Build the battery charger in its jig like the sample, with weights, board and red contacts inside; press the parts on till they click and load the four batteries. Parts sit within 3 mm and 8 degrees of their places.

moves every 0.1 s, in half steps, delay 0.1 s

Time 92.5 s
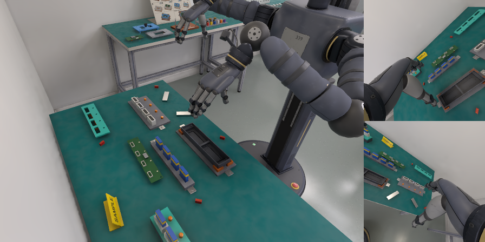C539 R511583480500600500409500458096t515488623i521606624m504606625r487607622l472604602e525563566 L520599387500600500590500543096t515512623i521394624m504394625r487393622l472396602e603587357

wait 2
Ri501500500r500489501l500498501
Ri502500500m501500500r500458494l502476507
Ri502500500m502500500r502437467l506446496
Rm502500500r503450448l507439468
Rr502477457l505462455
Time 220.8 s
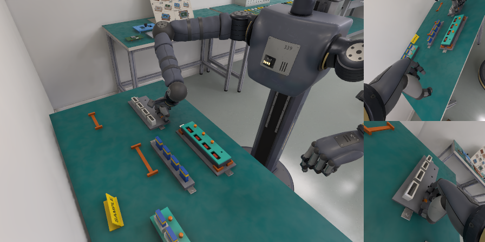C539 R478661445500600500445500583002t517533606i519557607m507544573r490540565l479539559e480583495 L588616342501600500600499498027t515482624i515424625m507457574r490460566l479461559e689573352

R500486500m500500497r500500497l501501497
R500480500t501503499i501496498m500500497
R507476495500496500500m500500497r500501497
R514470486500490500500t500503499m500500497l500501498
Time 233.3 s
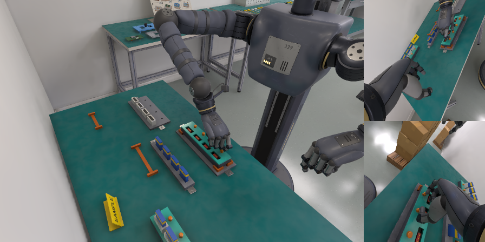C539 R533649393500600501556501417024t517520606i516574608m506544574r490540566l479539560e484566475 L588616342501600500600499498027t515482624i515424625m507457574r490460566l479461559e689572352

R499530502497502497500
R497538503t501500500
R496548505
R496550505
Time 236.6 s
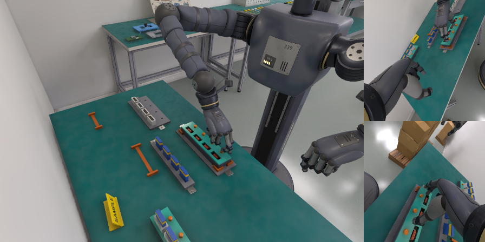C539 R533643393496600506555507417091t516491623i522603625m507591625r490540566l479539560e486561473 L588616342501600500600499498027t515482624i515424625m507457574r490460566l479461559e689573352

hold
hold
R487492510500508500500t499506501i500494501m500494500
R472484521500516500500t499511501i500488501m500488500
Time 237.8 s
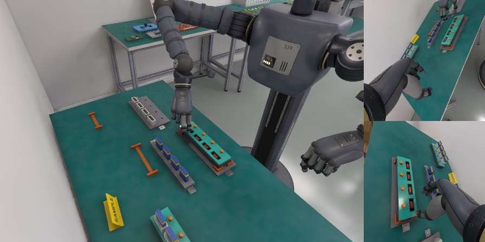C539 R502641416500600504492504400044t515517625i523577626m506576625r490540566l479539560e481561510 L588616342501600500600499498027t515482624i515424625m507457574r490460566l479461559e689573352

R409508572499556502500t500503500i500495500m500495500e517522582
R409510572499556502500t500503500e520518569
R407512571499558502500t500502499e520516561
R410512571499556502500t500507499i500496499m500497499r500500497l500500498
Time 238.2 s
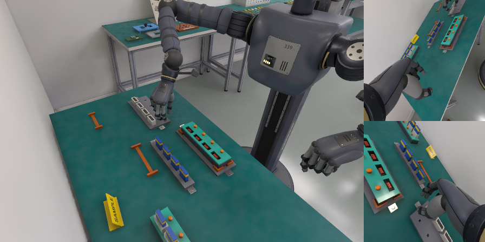C539 R481643432501600502451502413029t515524625i523568626m506568625r490540566l479539560e485567528 L588616342501600500600499498027t515482624i515424625m507457574r490460566l479461559e689573352

R419512563500550503500t500502500i500499500m501500500r501500500l501500500
R432516553500542503500r500500501l500500501
R452516536500530503500m500501500l500500501
R472516521499518502500t500499500i500501500
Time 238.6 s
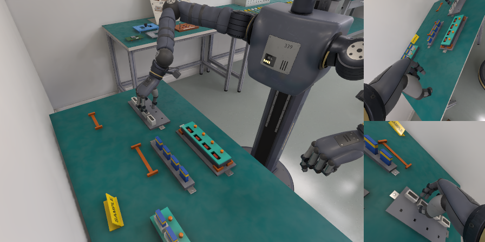C539 R464646446501600500422501438024t515528624i523566625m507567625r490540566l479539559e489571537 L588616342501600500600499498027t515482624i515424625m507457574r490460566l479461559e689572352

R488508508500508500500
R497502503
R500500500
hold
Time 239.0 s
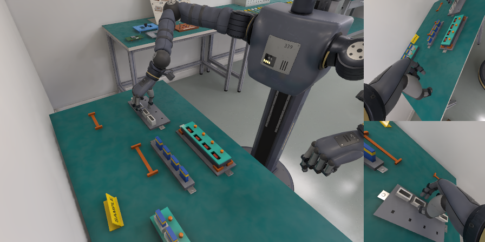C539 R460648449500600500416500445026t515527624i523567626m506567625r490540566l478539560e489572538 L588616342501600500600499498027t515482624i515424625m507457574r490460566l479461559e689572352

hold
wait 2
R500512500
R500522500
R500522500
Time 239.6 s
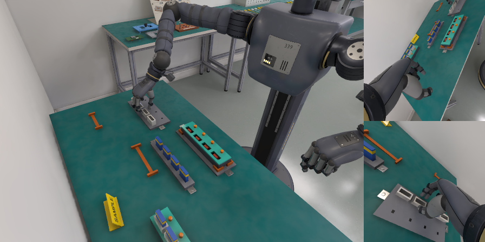C539 R460650449500600500417500445026t515527624i523567626m506567625r490540566l478539560e489572538 L588616342501600500600499498027t515482624i515424625m507457574r490460566l479461559e689572352

R500516500
R502510501
hold
hold
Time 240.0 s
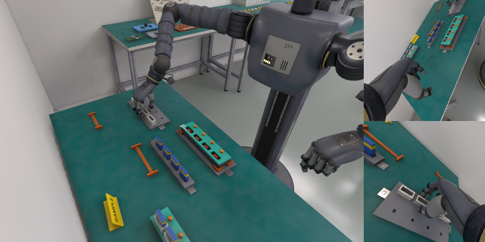C539 R460653449500600500417500445026t515527624i523567626m506567625r490540566l478539560e488573537 L588616342501600500600499498027t515482624i515424625m507457574r490460566l479461559e689572352

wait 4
Rt500505500i500495500m500496500
hold
Ri500494500m500496500
Rt500504500i500494500m500496500
Rt500499500i500499500m500496500
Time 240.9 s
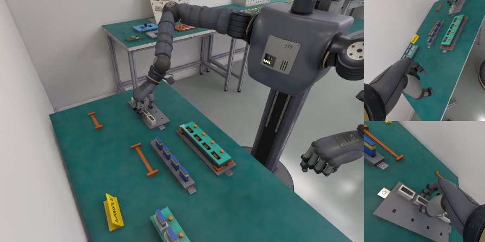C539 R460653449500600500417500445018t515530624i524563626m506564625r490540566l478539560e488573537 L588616342501600500600499498027t515482624i515424625m507457574r490460566l479461559e689572352

Rt501505498i500496498m500498499r500500499
Rt502518494i499491497m500494497r500500497l500501498
Rt503529489i498486495m499490495l501500497
R500490500t503531487i497485494m499487494r500500497l501501497
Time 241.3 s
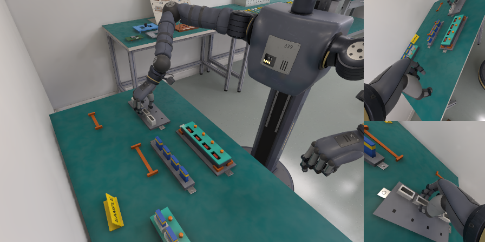C539 R460653449500600500417500445016t515531624i524561625m506562625r490540565l478539559e488573537 L588616342501600500600499498027t515482624i515424625m507457574r490460566l479461559e689572352

R500470500i497484494r500500497l501501497
R507454495t504529488r500500497
R522446487r500500497l500500498
R544456472r500500497l500500498
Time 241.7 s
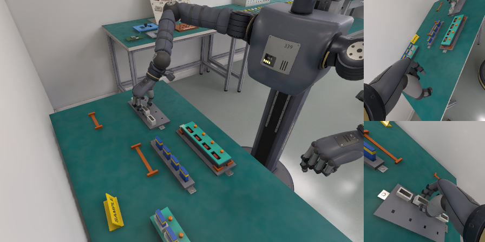C539 R460647449500600500417500445014t514532624i524561625m506562625r490540561l479540555e489572538 L588616342502600500600498498027t515482624i515424625m507457574r490460566l479461559e689572352

R571474452500500503500
R591488438r500501497l500501498e471486432
R602492431e468482411
R604492431e469484396
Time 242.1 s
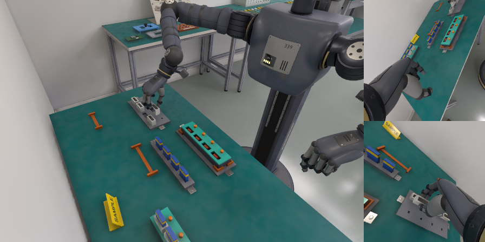C539 R475641439499600500417499445014t515532624i524561625m506562625r490540558l478541553e486569530 L588616342502600500600498498027t515482624i515424625m507457574r490460566l479461559e689572352

R606492432r500501499l500501498e474486385
R599498437e483498379
R587510445499500502500e490508390
R567516457r499502499e499510408
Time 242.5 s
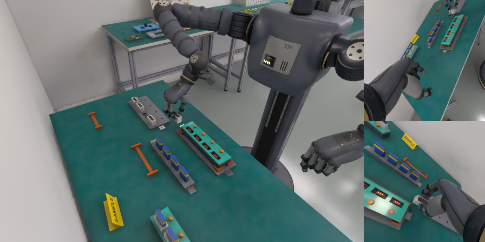C539 R497639425499600500416499445014t515532624i524561625m506562625r490542556l478542551e480567506 L588616342502600500600498498027t515482624i515424625m507457574r490460566l479461559e689572352

R543516471e500510440
R523512485e501508467
hold
hold
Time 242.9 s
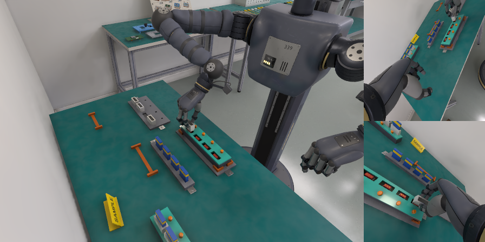C539 R508643418498600499416498445014t515532624i524561625m506562625r489543556l478542550e480569491 L588616342501600500600499498027t515482624i515424625m507457574r490460566l479461559e689573352

R500500500
hold
hold
hold
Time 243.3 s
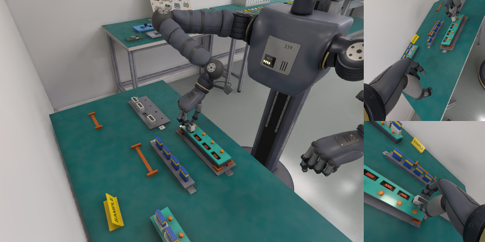C539 R508643417498600499417498445014t515532624i524561625m506562625r489543556l478542550e480569490 L588616342501600500600499498027t515482624i515424625m507457574r490460566l479461559e689572352

hold
R500502500498504499500
R501502498501508498500
R501504498
R500506500
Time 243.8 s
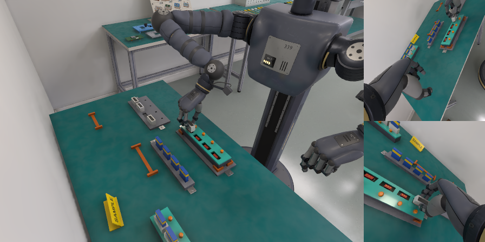C539 R508643417499600500415499448014t515532624i524561625m506562625r489543556l478542550e480570490 L588616342502600500600498498027t515482624i515424625m507457574r490460566l479461559e689572352

R499508502
R499510502
R502514501
R502518501500500500500
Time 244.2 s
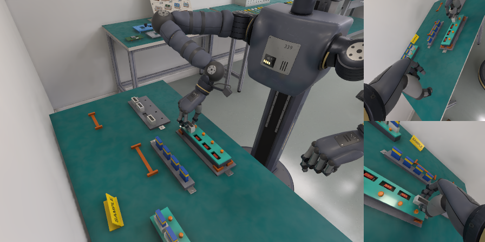C539 R508644417498600499415498448014t514532624i524561625m506562625r489543556l478542550e480571489 L588616342501600500600499498027t515482624i515424625m507457574r490460566l479461559e689572352

R499522502
R499524502
R500522503
hold
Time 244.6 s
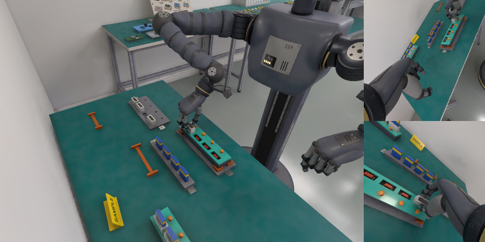C539 R508646417498600499415498448014t514532624i524561625m506562624r489543556l478542550e480572489 L588616342501600500600499498027t515482624i515424625m507457574r490460566l479461559e689572352

hold
hold
R500508500t502515495i499492497m500493497
R500500500t501500500i500499500m500499500
R500498500t500498500i500501500m500501500
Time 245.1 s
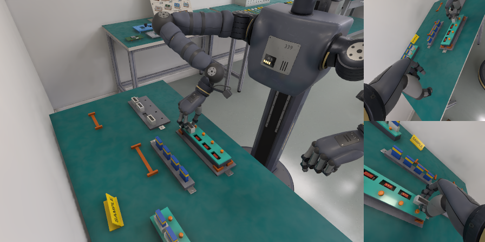C539 R508646417498600499415498448015t514532624i524561625m506562624r489543556l478542550e480572489 L588616342501600500600499498027t515482624i515424625m507457574r490460566l479461559e689572352

R502496501t500498500i500503500m500503500
R502480501t500497500i500504500m500504500e500482503
R499464502i500503500e499474510
R488466511i500503500r500499502l500499501e498478527
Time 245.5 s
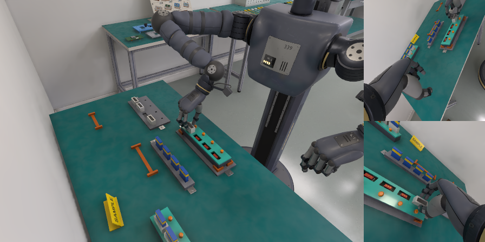C539 R508643417499600499415498448022t514528624i524565626m506566625r489543556l478542550e480570489 L588616342502600500600498498027t515482624i515424625m507457574r490460566l479461559e689573352

R471476523r500498504l500499503e497482547
R445486540t501499500r501497505l501498506e496486583
R423494561498498499500r500499506l501499504e505498616
R409504572r500500504l501498503e514506634
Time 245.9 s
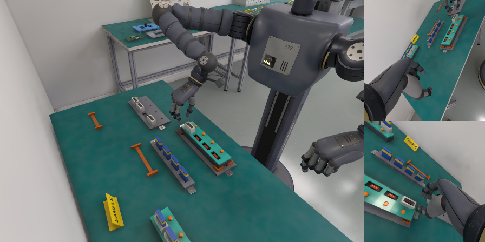C539 R500638424499600500415499448025t515527624i524567626m506567625r490540560l478540555e480566500 L588616342501600500600499498027t515482624i515424625m507457574r490460566l479461559e689572352

R402512577501498498500m500501500r500501503l501499503
R400514576r500500502
R402514574500498500500r500500502
R400514576l500500502
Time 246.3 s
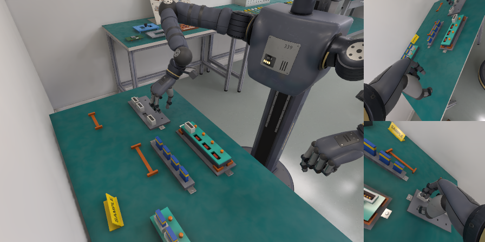C539 R478641440500600500416500446026t515527624i524567626m506567625r490541564l479539558e485569528 L588616342501600500600499498027t515482624i515424625m507457574r490460566l479461559e689572352

R403518576500498500500r500499501
R414520569
R427518556
R450518539
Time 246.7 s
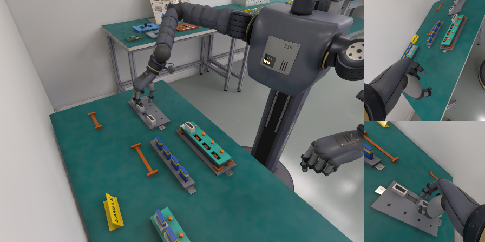C539 R458645456500600500416500445026t515527624i524567626m506568625r490540566l479539560e493573545 L588616342501600500600499498027t515482624i515424625m507457574r490460566l479461559e689572352

R470520524e506498505
R487526510
R496530502
R502528501500498500500
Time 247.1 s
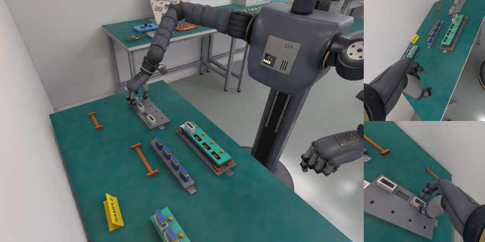C539 R452650460500600500416500445026t515527624i524567626m506568625r490540566l479539560e495574547 L588616342501600500600499498027t515482624i515424625m507457574r490460566l479461559e689572352

R500518500
R500508500
hold
hold
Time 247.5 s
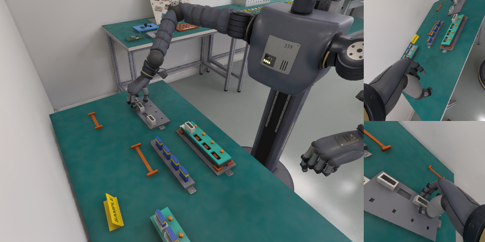C539 R452653460500600500417500444026t515527624i524567626m506568625r490540566l479539560e494574546 L588616342501600500600499498027t515482624i515424625m507457574r490460566l479461559e689572352

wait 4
Rt500504501i500494500m500496501
hold
Rt500504500i499494500m500495500
Rt500506500i499494500m500494500
Rt500501500i500499500m500494500
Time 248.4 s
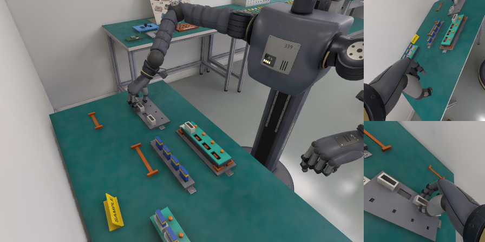C539 R452653460500600500417500445018t515529625i524562626m506564626r490540566l479539560e494574546 L588616342501600500600499498027t515482624i515424625m507457574r490460566l479461559e689572352

Rt500506498i500496498m500497498
Rt502519494i499491497m500493496r500501498l500501498
Rt503530488i497486495m499489494r500500497l501500497
R500494500t504532486i497484494m499486493r500500497l501500497
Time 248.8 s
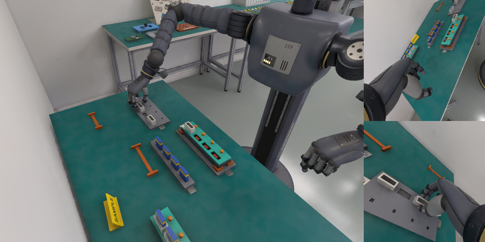C539 R452653460500600500417500445016t515530625i524561625m507561625r490540565l479539559e494574546 L588616342501600500600499498027t515482624i515424625m507457574r490460566l479461559e689572352

R500482500t504532486i497483493r500500497l501501497
R507468495t504531487m499485493r500500497l501500497
R518460484r500500497l500500498
R538454467r500500497l500500498
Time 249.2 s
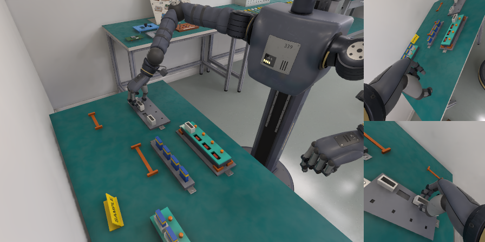C539 R453649460500600499417500445014t515532624i524560626m506561625r490540561l479540555e495574547 L588616342502600500600498498027t515482624i515424625m507457574r490460566l479461559e689572352

R562452445
R582460430r500501498l500501498
R591470422e463476432
R593478419 Le500506500
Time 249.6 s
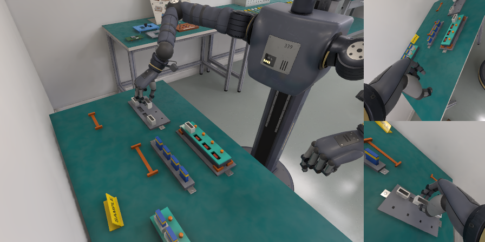C539 R465640449500600499417499445014t515532624i524560626m506561625r490540558l479540553e491572542 L588616342502600500600498498027t515482624i515424625m507457574r490460566l479461559e689572352

R593478419r500501498l500501499
R593478419500500500500e466476388
R593478419e473472373
R595486420499500502500r499502499l500501499e482480365
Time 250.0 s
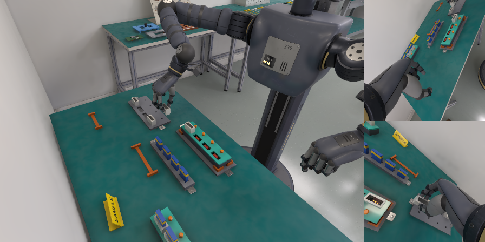C539 R486635432499600499417499445014t515532624i524560626m506561625r490541556l478541552e483567521 L588616342502600500600498498027t515482624i515424625m507457574r490460566l479461559e689573352

R595496420e492490363
R587506424e505500363
R576514433e513506378
R559518451
